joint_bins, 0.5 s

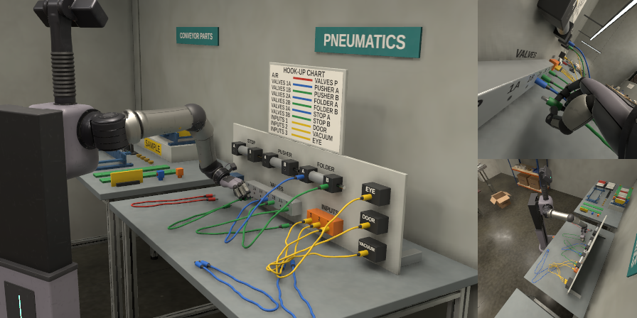R joints 99 24 29 71 81 93 -9, 517 -365 902, 13 -52 -84, -49 -77 40, 3, tips 14 28 90, 15 48 92, 6 38 53, -9 37 46. Torso joints 825. Base. Camera -1106 -1274 1488, 84 49 -23, 50 -86 1

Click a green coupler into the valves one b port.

122 125 129 109 130 128 119 0 129 128 129 128 128 128 128 128 128 128 128 128 128 128 128 128
